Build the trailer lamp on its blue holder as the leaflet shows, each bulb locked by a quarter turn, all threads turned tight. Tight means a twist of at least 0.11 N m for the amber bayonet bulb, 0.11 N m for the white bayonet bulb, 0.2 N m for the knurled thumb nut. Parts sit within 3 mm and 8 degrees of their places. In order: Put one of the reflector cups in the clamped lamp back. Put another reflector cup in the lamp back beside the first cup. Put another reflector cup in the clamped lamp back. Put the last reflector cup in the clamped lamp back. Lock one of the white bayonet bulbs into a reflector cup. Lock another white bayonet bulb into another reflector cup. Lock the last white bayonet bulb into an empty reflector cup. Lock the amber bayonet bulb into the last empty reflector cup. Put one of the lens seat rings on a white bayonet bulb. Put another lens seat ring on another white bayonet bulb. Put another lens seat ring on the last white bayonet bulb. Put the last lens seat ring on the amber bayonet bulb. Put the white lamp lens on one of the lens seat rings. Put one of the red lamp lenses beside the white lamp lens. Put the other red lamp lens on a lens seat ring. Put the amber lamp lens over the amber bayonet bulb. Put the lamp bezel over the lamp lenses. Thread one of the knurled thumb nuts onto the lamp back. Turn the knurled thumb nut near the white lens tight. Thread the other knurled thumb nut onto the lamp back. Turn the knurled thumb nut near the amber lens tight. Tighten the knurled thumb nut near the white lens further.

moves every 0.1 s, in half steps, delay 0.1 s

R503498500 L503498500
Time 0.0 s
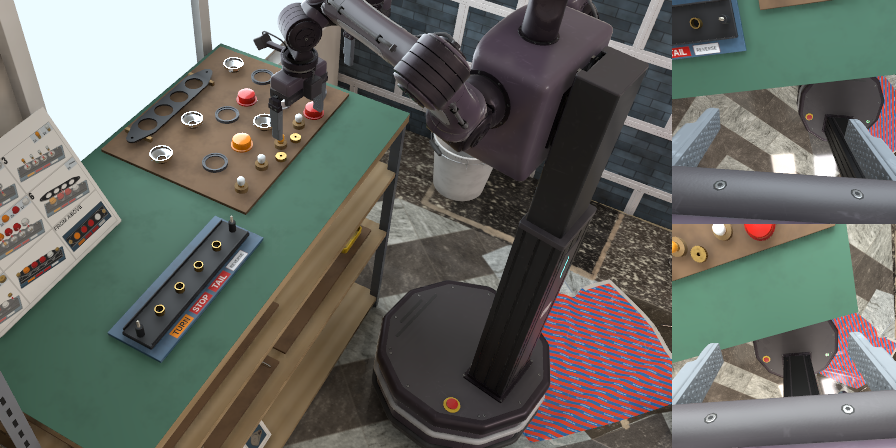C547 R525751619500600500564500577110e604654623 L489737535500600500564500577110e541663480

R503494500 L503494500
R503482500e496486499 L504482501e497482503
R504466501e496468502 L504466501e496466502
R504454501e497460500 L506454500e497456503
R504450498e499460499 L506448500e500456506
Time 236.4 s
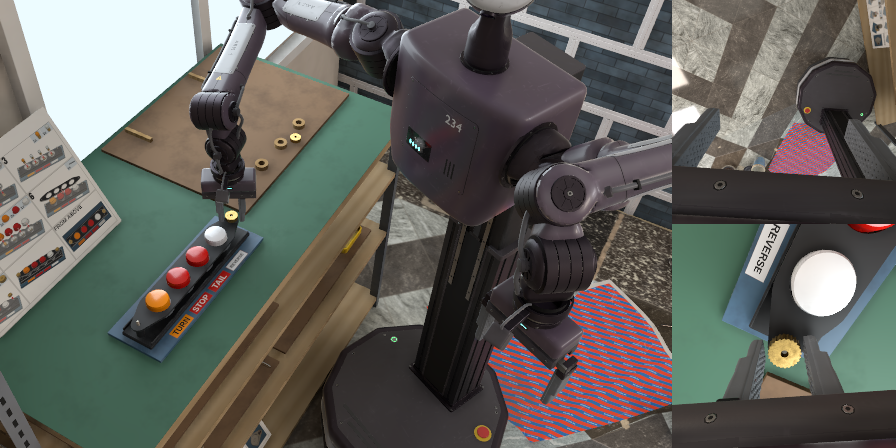C547 R453797525500600500402500482033e470704592 L566712383500600500439500579110e632639421

R501500501500384500500e496492499
R501500501499386501500
R501498499499386501500
R503498500500386500500
R501498501500386500500
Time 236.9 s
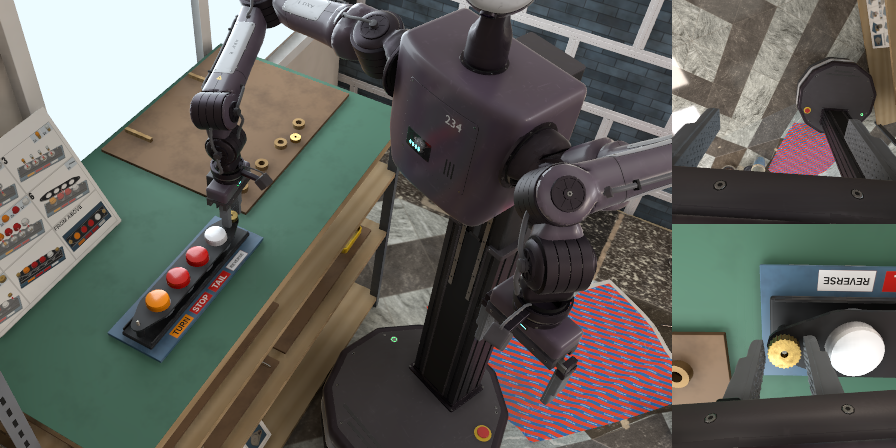C547 R453797525500600500472500404033e469703592 L566712383500600500439500579110e632639421

R501498501500386500500
R501498501500386500500
R501500501500386500500
R501500501500386500500
R503498500500386500500
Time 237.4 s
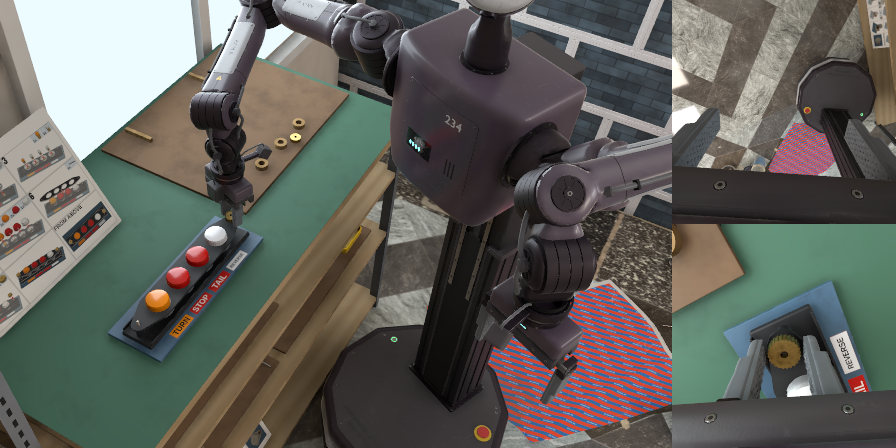C547 R453797525500600500565500424033e469703592 L566712383500600500439500579110e632639421

R503498500500412500487
R501500501500458500500
hold
R501498501
hold
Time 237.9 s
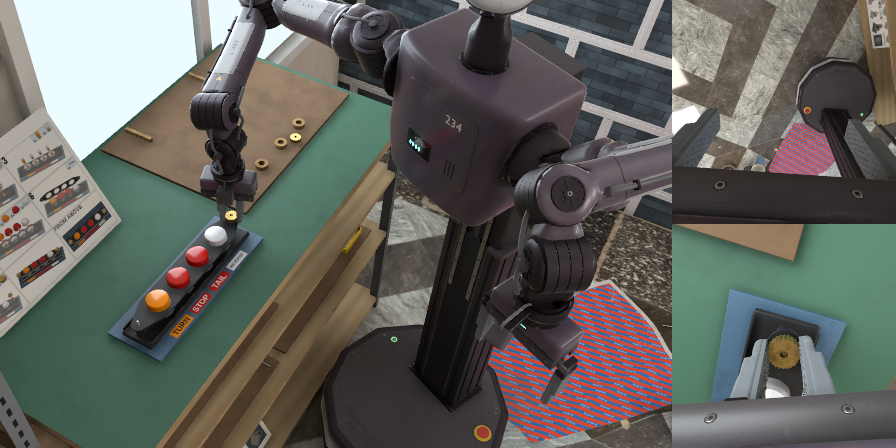C547 R453797525500600501599500488025e469703592 L566712383500600500439500579110e632639421

hold
R503498500499526499500
R501498501500574500500e497494500
R501498501500604500500
R501498501500612500500
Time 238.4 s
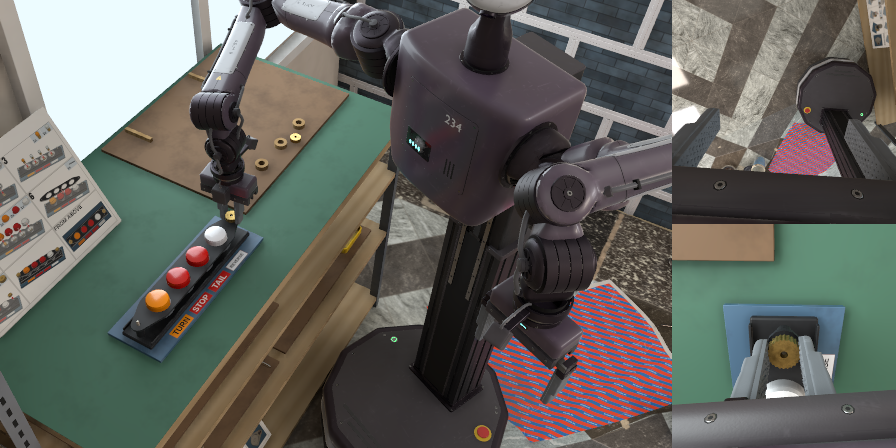C547 R453797525500600500588500452025e469702592 L566712383500600500439500579110e632639421

R501498501500614500500
R501498501500614500500
R501498501500616500500
R501498501500616500500
R501498501500614500500
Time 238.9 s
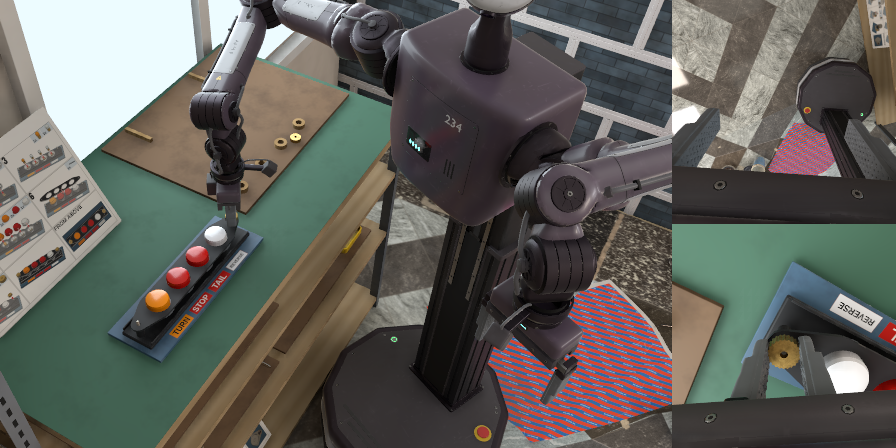C547 R453797525500600500508500400025e469703592 L566712383500600500439500579110e632639421

R501498501500614500500
R501498501500614500500
R501498501500614500500e497498497
R501498501500614500500
R501498501500614500500
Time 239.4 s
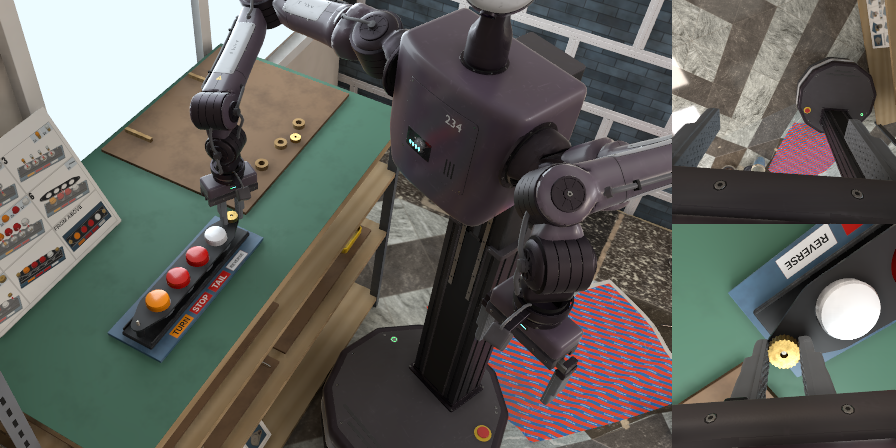C547 R453797525500600500410500457025e470703592 L566712383500600500439500579110e632639421

R503498503500616500500
R503498503500614500500
R503498503501614499500
R503498503501614499500
R503498503500614500500
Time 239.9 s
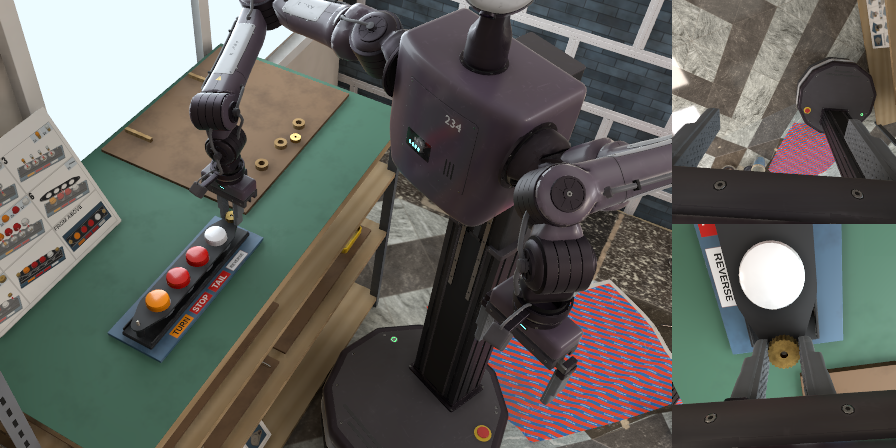C547 R453797525500600500415500552025e470704592 L566712383500600500439500579110e632639421

R503498503500614500500e497496497
R503498503500588500500
R503498503500542500500
hold
hold
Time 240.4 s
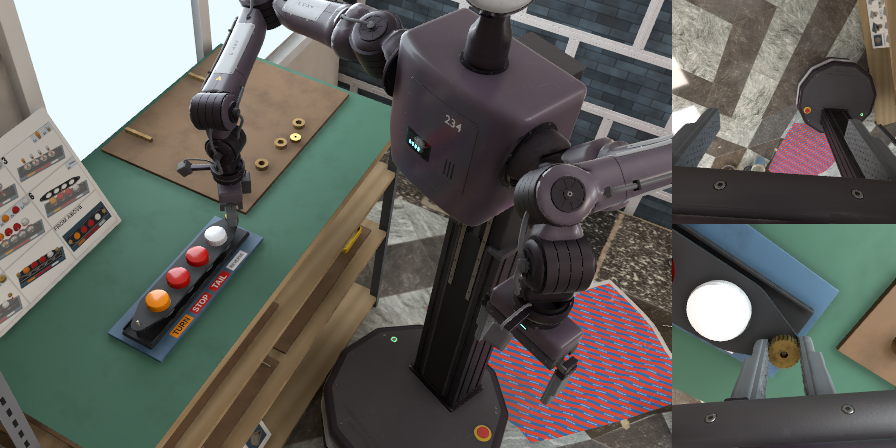C547 R453797525500600500483500599025e470703592 L566712383500600500439500579110e632639421

R503498503500500500510
R503498503500500500508
hold
hold
hold
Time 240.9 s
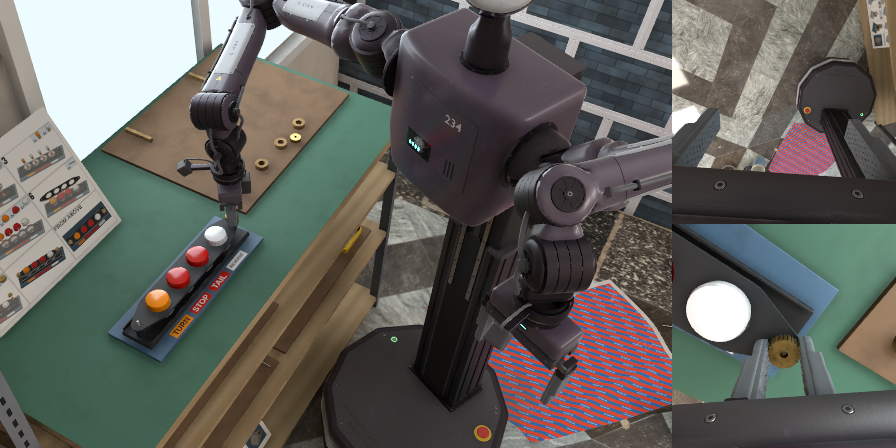C547 R453797525500600500483500599032e470703592 L566712383500600500439500579110e632639421

hold
R501498499
R501488499
R503474503500498500500
R511464523500494500500
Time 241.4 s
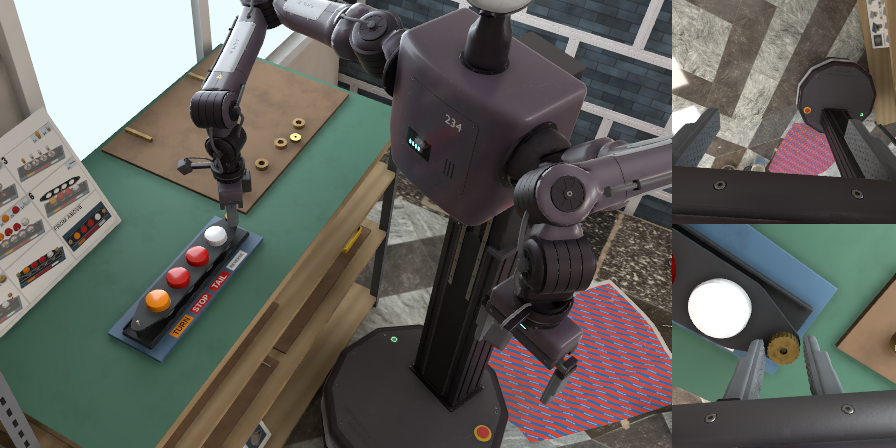C547 R454795525500600500483500599033e470703592 L566712383500600500439500579110e632639421

R521464548500486500505
R531480576500452500500
R539496594500418500500
R539502594500404500500
R536502583500402500500
